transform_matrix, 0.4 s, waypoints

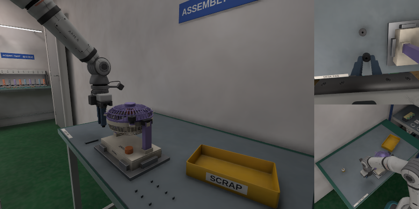R 500 -66 78, -1 0 -100, -27 -96 0, 20. Base. Camera 98 -593 275, 83 53 -19, 54 -84 1
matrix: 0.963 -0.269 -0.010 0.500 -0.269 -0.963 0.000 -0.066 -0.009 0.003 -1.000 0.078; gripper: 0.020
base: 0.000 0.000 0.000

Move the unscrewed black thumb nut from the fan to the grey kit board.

matrix: 0.967 -0.255 -0.009 0.500 -0.255 -0.967 0.001 -0.065 -0.009 0.002 -1.000 0.032; gripper: 0.010
